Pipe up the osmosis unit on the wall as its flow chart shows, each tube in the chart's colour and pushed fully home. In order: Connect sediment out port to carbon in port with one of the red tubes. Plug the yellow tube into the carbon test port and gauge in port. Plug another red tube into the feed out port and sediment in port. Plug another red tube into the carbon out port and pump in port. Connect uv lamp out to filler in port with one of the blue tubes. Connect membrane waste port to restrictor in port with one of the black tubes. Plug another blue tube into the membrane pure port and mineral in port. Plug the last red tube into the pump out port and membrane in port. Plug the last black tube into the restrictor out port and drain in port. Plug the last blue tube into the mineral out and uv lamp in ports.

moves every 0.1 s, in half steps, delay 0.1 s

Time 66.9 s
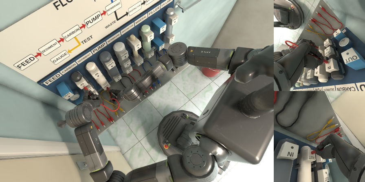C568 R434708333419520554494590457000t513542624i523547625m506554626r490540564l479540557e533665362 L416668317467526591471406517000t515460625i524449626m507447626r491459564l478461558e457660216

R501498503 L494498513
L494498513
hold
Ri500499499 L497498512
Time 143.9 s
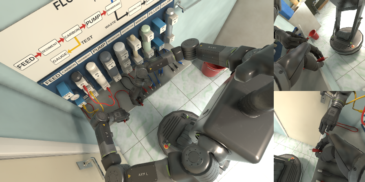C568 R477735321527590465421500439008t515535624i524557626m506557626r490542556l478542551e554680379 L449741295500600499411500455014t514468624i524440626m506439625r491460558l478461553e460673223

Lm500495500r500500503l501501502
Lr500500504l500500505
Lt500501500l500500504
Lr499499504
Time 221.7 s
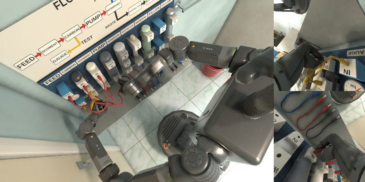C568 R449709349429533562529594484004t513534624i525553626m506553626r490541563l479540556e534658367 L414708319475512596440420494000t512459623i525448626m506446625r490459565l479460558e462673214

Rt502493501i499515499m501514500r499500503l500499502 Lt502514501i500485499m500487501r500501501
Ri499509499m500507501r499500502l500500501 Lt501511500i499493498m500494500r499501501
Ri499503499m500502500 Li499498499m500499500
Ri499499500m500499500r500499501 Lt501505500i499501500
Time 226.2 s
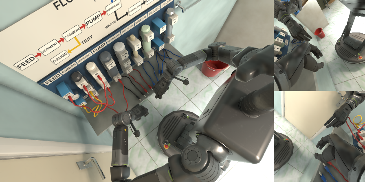C568 R513730333500600500430500429021t515529624i524565625m506565625r490540566l479539560e597696385 L480729298500600500421500438020t515471624i524435625m507436625r490460566l479461559e464672209

B472489448
B468488442
B470489447
L497500501 B477492460
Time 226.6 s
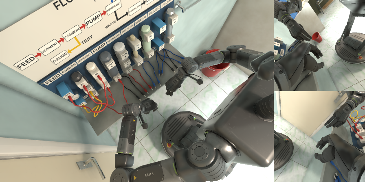C568 R537730336499600500419499441021t515529624i524565625m506565625r490540566l479539560e627696374 L498728307499600500412499452020t515471624i524435625m507436625r490460566l479461559e467672222

B489496479
hold
hold
hold
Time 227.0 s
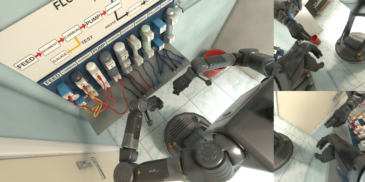C568 R540730337500600500417500444021t515529624i524565625m506565625r490540566l479539560e633696371 L501729309499600500411500455020t515471624i524435625m507436625r490460566l479461559e467672226

hold
hold
hold
hold
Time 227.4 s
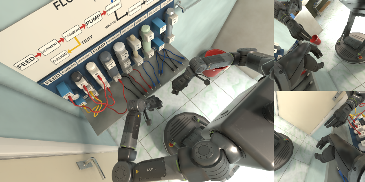C568 R541730337500600500417500444021t515529624i524565625m506565625r490540566l479539560e633696371 L501729309499600501411500455020t515471624i524435625m507436625r490460566l479461559e467672226

hold
hold
R492500502 L500498504
R482500506500502500500 L497498508
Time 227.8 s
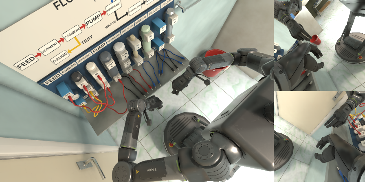C568 R540730337500600500417500444021t515529624i524565625m506565625r490540566l479539560e633696371 L501729309499600500411500455020t515471624i524435625m507436625r490460566l479461559e467672226

R464500515 L493498515
R448500526500504500500 L488498519
R426502546500504500500 L488498523
R416504563500506500500 L488498523
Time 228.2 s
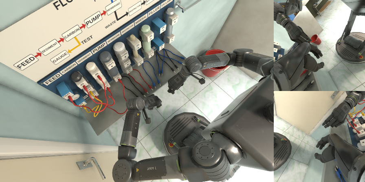C568 R531731341500600500416500446021t515529624i524565625m506565625r490540566l479539560e624696371 L499729312500600500411500455020t515471624i524435625m507436625r490460566l479461559e467673229

R411506579 L490498520498500499500
R416506585 L493498515
R429504583
R443502575
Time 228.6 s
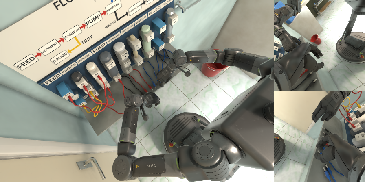C568 R514732357501600499415500447021t515529624i524565625m506565625r490540566l479539560e610693372 L497729315500600499411500455020t515471624i524435625m507436625r490460566l479461559e467673232

R457502561
R468500548
R482500529
R493498512
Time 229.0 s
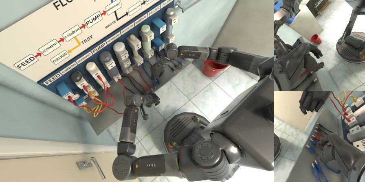C568 R508733366500600499415500447021t515529624i524565625m506565625r490540566l479539560e604690372 L497729315500600500411500455020t515471624i524435625m507436625r490460566l479461559e467673232

hold
R503498499
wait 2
R506498494500504500500
R510500487500506500500
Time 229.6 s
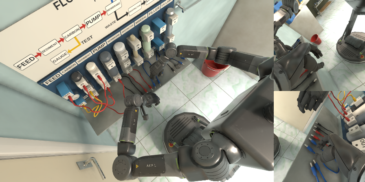C568 R507733367500600500415500447021t515529624i524565625m506565625r490540566l479539560e603690372 L497729315500600500411500455020t515471624i524435625m507436625r490460566l479461559e467673232

R515508479500508500500
R518516476502510501500
R514526478
R510530485500506500500
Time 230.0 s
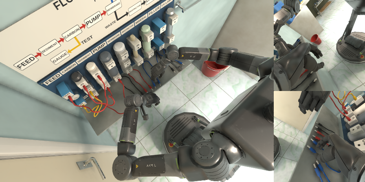C568 R509735363500600500413500452021t515529624i524565625m506565625r490540566l479539560e606692371 L497729315500600500411500455020t515471624i524435625m507436625r490460566l479461559e467673232

R506526494
R504516498t500502500i500498500m500497500
Rt500505500i500496500m500495500
Ri500496500m500495500
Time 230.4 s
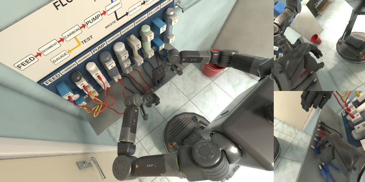C568 R510740362500600500411500454019t515530624i524564625m506564625r490540566l479539560e607694370 L497729315500600500411500455020t515471624i524435625m507436625r490460566l479461559e467673232

R503498499t500504500i500495500m500495500
Rt500504500i500495500m500495500
Rt500499500i500500499m500495500
Rt500502499i500499499m500499499
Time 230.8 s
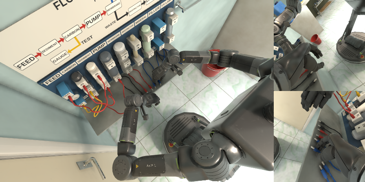C568 R510740362500600500411500454011t515534625i524560626m506559626r490540566l479539560e607694370 L497729315500600500411500455020t515471624i524435625m507436625r490460566l479461559e467673232

Rt500507498i499497499m500498499r500500498l500500499
Rt501512496i499495499m500497498r500500497l501500497
Rt501512497i499494499m499496498
Rm499495498r500500497l501501497
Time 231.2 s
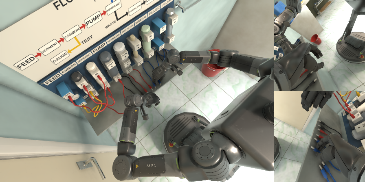C568 R510740362500600500411500454009t516535624i523559625m507558625r490540564l479539558e607694370 L497729315500600500411500455020t515471624i524435625m507436625r490460566l479461559e467673232

R505494496i499494498r500500497
R510490492500496500500l500500498
R521488478500490500500r500500497l500500498
R534488465500484500500
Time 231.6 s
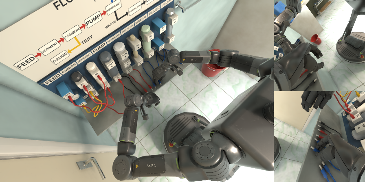C568 R511739361500600500412500453008t515535624i523559625m506558625r490540561l479540555e608694370 L497729315500600500411500455020t515471624i524435625m507436625r490460566l479461559e467673232

R544496452500480500500t501511496r500501497l500501498
R548504450500478500500
R541512457500480500500
R529514469499486502500t501508498i499496499m500496499l500500499
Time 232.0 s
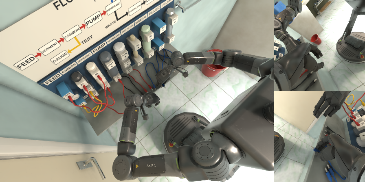C568 R517739353500600500418500443008t515535624i523559625m506558625r490541558l478541553e613696370 L497729315500600500411500455020t515471624i524435625m507436625r490460566l479461559e467673232

R516510482499492502500t500503500i500499500m500499500
Rt500499500i500501500m500501500r500500501l500500501
R504498498t500499500i500501500m500502500l500500501
Rt500498500i500502500
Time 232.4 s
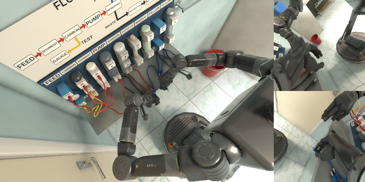C568 R521741349499600500422500438010t515534625i523560626m506558626r490541558l478541552e615697369 L497729315500600500411500455020t515471624i524435625m507436625r490460566l479461559e467673232

Rt500498500i500503500m500503500
Rt500494500i500506500m500507500r500500502l501499502
Rr500498503l501499504
Rr500498503l500500503
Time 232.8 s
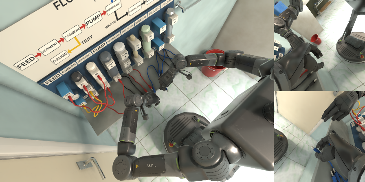C568 R521741349499600500422500438019t515530625i523564625m506564626r490541560l478540554e615697369 L497729315500600500411500455020t515471624i524435625m507436625r490460566l479461559e467673232

Rr500499503l500500503
hold
Rr500500502l500500502
R502498501498500499500r500500502
R501500503489500491500l500500501
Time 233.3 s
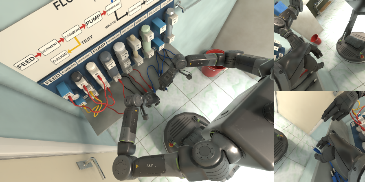C568 R521741349500600500422500438024t515527624i523566625m506566626r490539564l478540558e615697369 L497729315500600500411500455020t515471624i524435625m507436625r490460566l479461559e467673232

R497502508477500483500r500501502l501499501
R494506510463500472500
R492508514456500465500
R491508511457500466500
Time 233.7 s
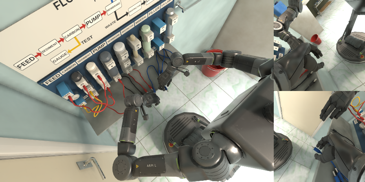C568 R521742350512598483422499438024t515527624i523566625m506566626r490540566l479539559e607695369 L497729315500600500411500455020t515471624i524435625m507436625r490460566l479461559e467673232

R492504509468500473500
R498502503482500484500
R502498501 L503496499
hold
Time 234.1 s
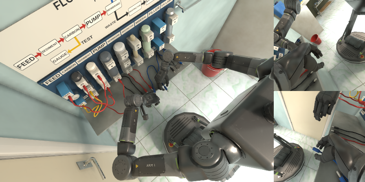C568 R520743351528589465422500438024t515527624i523566625m506566626r490540566l479539559e598693367 L497729315500600500411500455020t515471624i524435625m507436625r490460566l479461559e467673232

hold
hold
hold
R502498501500508500500
R504498500500516500500
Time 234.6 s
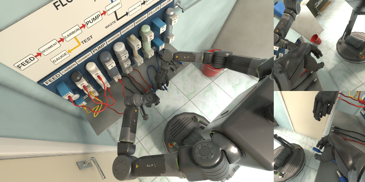C568 R520742351528590465422500438024t515527624i523566625m506566626r490540566l479539559e598693368 L497729315500600500411500455020t515471624i524435625m507436625r490460566l479461559e467673232

R506498501500522500500
R506498501502522501500
R504498500500516500500
hold
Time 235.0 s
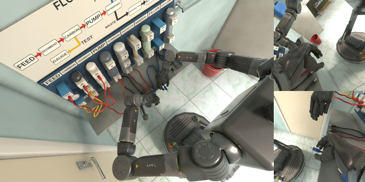C568 R520742351523590462414500449024t515527624i523566625m506566626r490540566l479539559e604695368 L497729315500600500411500455020t515471624i524435625m507436625r490460566l479461559e467673232

hold
Rt500503500i500497500m500496500
Rt500505500i500495500m500494500
Rt500505500i500495500m500494500
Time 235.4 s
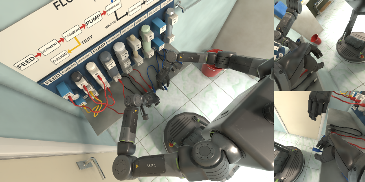C568 R520742351522589461413500451021t515529624i523565626m506564626r490540566l479539559e604695368 L497729315500600500411500455020t515471624i524435625m507436625r490460566l479461559e467673232

Rt500505500i500494500m500494500
Rt500505500i500494500m500494500
Rt500505500i500494500m500494500
Rt500502499i500498499m500498499
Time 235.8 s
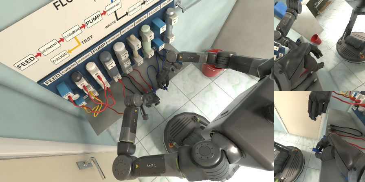C568 R520742351522589461413500450010t515533625i524559626m506558626r490540566l479539559e604695368 L497729315500600500411500455020t515471624i524435625m507436625r490460566l479461559e467673232

Rt501507498i499497499m500497498r500500499l500500499
Rt501512496i499496498m500496497r500500497l500500497
Rt501513496i499495498m500495497
Rr500500497l501500497
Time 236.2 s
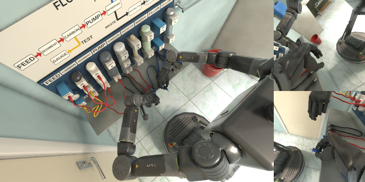C568 R520743351522589461413500450008t515534624i524558626m506557626r490540564l479539558e604695368 L497729315500600500411500455020t515471624i524435625m507436625r490460566l479461559e467673232

Rt501512496i499493498m500493497r500500497l501501498
Rl501501498
Rr500500497l500500498
hold
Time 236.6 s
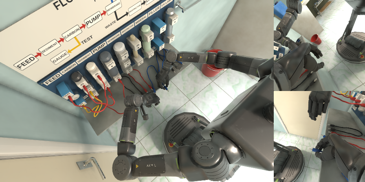C568 R520743351522589461413500450008t515535624i524557626m507557626r491540561l479540555e604695368 L497729315500600500411500455020t515471624i524435625m507436625r490460566l479461559e467673232

Rr500500497l500500498
hold
hold
R501488503r499501499l500501499
R501476506 L502498501
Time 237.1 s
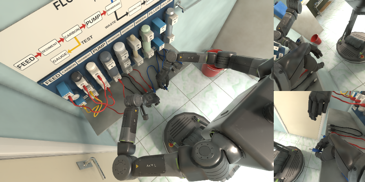C568 R520742351522589461413500450008t515534624i524557626m507557626r491540558l479540553e604695368 L497729315500600500411500455020t515471624i524435625m507436625r490460566l479461559e467673232

R505462515 L499500506502502501500
R517458522t502512496r500501499l500501499 L493502512502504501500
R532466532 L485504524500508500500
R547480539 L480506535500512500500
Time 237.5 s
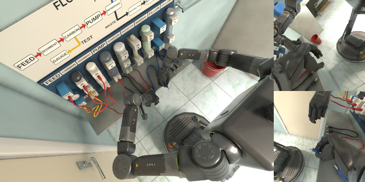C568 R521736354522590462413500450008t515534624i524557626m507557626r490541557l478541551e605693370 L496729317500600500410500456020t515471624i524435625m507436625r490460566l479461559e467674233

R553490540r500502499 L484506549499516502500
R554496538 L489508559499518502500
R546498531 L503508575499520502500
R535498524 L517510582500520500500
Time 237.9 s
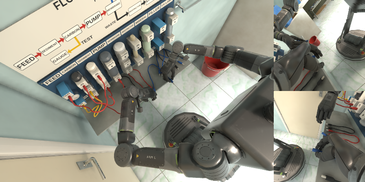C568 R532735362522590461413500451008t515534624i524557626m507557626r490543556l478542551e615692374 L493731328500600499405500467020t515471624i524435625m507436625r490460566l479461559e468676248

R519496512 L534508585502518501500
L541506578502516501500
R503498499 L546502562502514501500
L541498547502512501500
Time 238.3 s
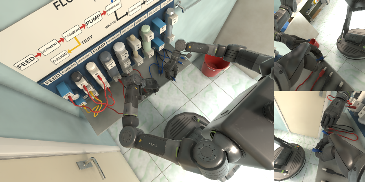C568 R534735364522589461413500450008t515534624i524557626m507557626r490543556l478542551e616691375 L499733343500600500402500478020t515471624i524435625m507436625r490460566l479461559e473678265

L531498526
L518498513500504500500
hold
hold
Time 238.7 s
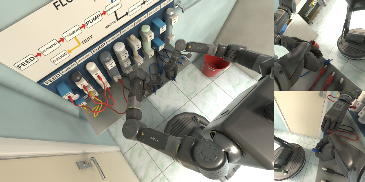C568 R534735364522589461413500450008t515534624i524557626m507557626r490543556l478542551e617691375 L504733347500600500402500482020t515471624i524435625m507436625r490460566l479461559e475678270

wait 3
R499498497
L500498496
R499498497
hold
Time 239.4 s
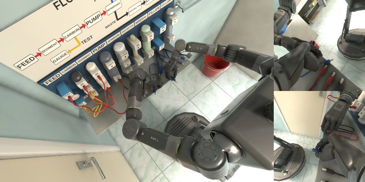C568 R534735364522589461413500450008t515534624i524557626m507557626r490543556l478542551e616691375 L503733347500600500402500482020t515471624i524435625m507436625r490460566l479461559e475678270

hold
hold
L500498493500492500500
Rt503512497 L499500487500484500500
L496508481502478501500
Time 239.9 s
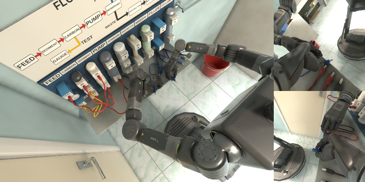C568 R534735364522589461413500450008t516534624i524557626m507557626r490543556l478542551e616691375 L503733346500600500403500477020t515471624i524435625m507436625r490460566l479461559e475679268

R501498498502500501500 L496516481502478501500
R501498498 L496524483501482498500
L500526493
L504520498500496500500
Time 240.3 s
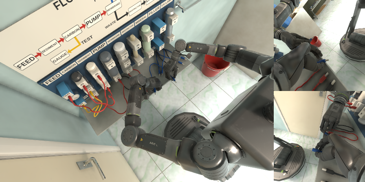C568 R533735363522590462413500450008t516534625i524558626m507557626r490543556l478542551e616691375 L502737343500600500406501466020t515471624i524435625m507436625r490460566l479461559e474681262

L507510500
L519502500
L533500500
L542498500
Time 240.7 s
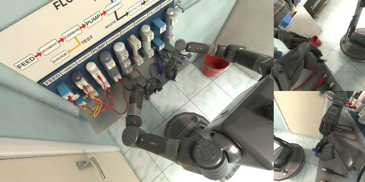C568 R533735364522590462413500450008t516534625i524558626m507557626r490543556l478542551e616691375 L505739344500600500406500466020t515471624i524435625m507436625r490460566l479461559e475682263

L542498500
L532494501
L519490500
L504482500500502500500
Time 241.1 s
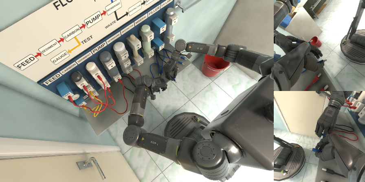C568 R534735364522590462413500450008t516534625i524558626m507557626r490543556l478542551e616691375 L511738344500600500406500466020t515471624i524435625m507436625r490460566l479461559e475683263

L496476502500504500500
L489476510500508500500
L486480515500512500500
L487486518500512500500
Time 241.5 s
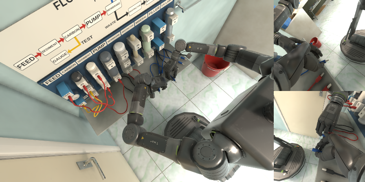C568 R534735363522590462413500450008t516534625i524558626m507557626r490543556l478542551e616691375 L510735345500600500405500469020t515471624i524435625m507436625r490460566l479461559e475681265

L488494516500512500500
L491496511
hold
Rt501513496m499494498
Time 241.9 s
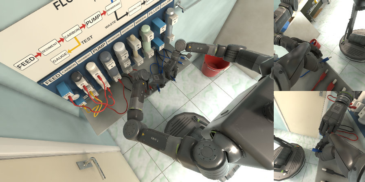C568 R534735364522590462413500450008t516534625i524558626m507557626r490543556l478542551e616691375 L508734348500600500403500475020t515471624i524435625m507436625r490460566l479461559e476680269

hold
hold
hold
L504500493500504500500
L506504487500506500500
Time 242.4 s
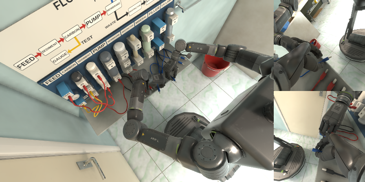C568 R534735364522590462413500450008t515534625i524557626m507557626r490543556l478542551e616691375 L508734348500600500403500475020t515471624i524435625m507436625r490460566l479461559e476680269

L507514481500508500500
L508524479500508500500
L507532485
L505530492
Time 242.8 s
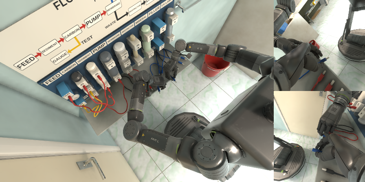C568 R534735364522590462413500450008t515534625i524557626m506557626r490543556l478542551e616691375 L509737345500600500402500480020t515471624i524435625m507436625r490460566l479461559e476682268

L502520497
L501510498t500497500i500502500m500503500
Lt500495500i500505500m500505500
Lt500495500
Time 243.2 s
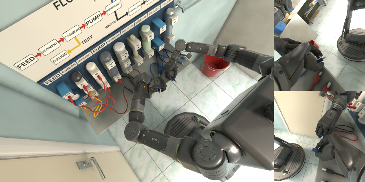C568 R534735364522590462413500450008t515534625i524557626m506557626r490543556l478542551e616691375 L509741345500600500402500481019t515470624i524436625m507436625r490460566l479461559e477683268

Lt500495500i500505500m500505500
Lt500498500i500505500m500505500
Li500501500m500501500
Lt500494498i499501499m500502499r500500499
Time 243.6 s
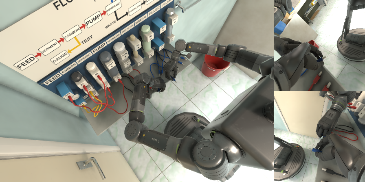C568 R534735364522590462413500450008t515534625i524557626m506557626r490543556l478542551e616691375 L509741345500600500402500481011t515467625i524441626m507441626r490460566l479461559e477683268

Lt501488496i499503498m499503497r500500497l500500498
L501496498t501487496i499505498m499505497
L500490496r500500497l500500497
L501484494500496500500i499506498m500506498r500500497
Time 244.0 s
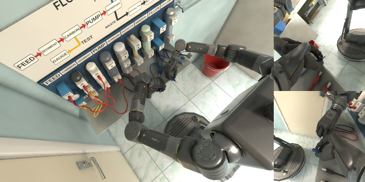C568 R534735364522590462413500450008t515534625i524557626m507557626r490543556l478542551e616691375 L509741345500600500402500481009t515465624i523440625m506441625r490460564l479461558e477683268

L501480487500488500500r500500497l501499498
L501482479502478501500r500500497l501499498
L503492473500472500500
L501504472500468500500r500500497l500500498
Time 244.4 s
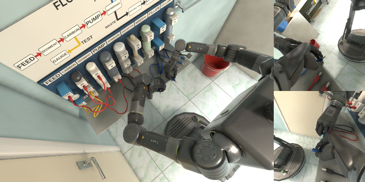C568 R534735364522590462413500450008t515534625i524557626m506557626r490543556l478542551e616691375 L509738342500600500404500471009t515465624i523441625m506441625r491460560l479460555e474682262

L501514475500472500500
L502514482500480500500t501492498i500504499m500504498
L502508489501490498500t500497499i500501499m500502499r500500501
Lt500501500i500499500m500499500l500500501
